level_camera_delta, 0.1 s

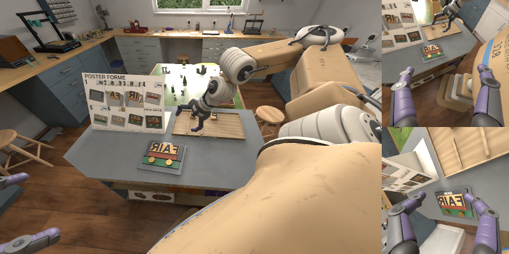R -22 395 403, -48 83 26, 70 55 -46, 79, tips 0 -48 146, 0 48 147. L -227 201 42, 49 63 60, 84 -16 -51, 126, tips 0 75 146, 0 -74 147. Base. Head -42 47. Camera 547, 0 73 68, 100 0 0

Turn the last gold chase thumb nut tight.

R499499499t500500499i500500500 L500500500500500500500 B500500500
